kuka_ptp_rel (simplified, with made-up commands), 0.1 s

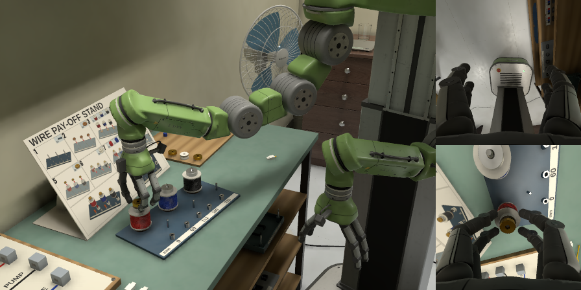R joints 21 37 30 46 59 -147 -48, 611 -401 95, 0 0 -100, 7 100 0, 35, tips 18 -25 147, 18 26 146, -18 26 146, -18 -25 146. L joints -28 -40 91 57 128 137 -114, 388 35 31, 0 0 -100, 0 -100 0, 126, tips 18 74 147, 18 -74 147, -18 -74 147, -18 74 147. Torso joints 626. Base. Camera 1205 430 748, -65 -61 -45, -67 74 -3

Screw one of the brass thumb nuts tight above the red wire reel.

R: PTP_REL {A1 0.30, A2 0.43, A3 -1.33, A4 1.35, A5 1.09, A6 -1.26, A7 -10.23}
R: GRIP(35.3)
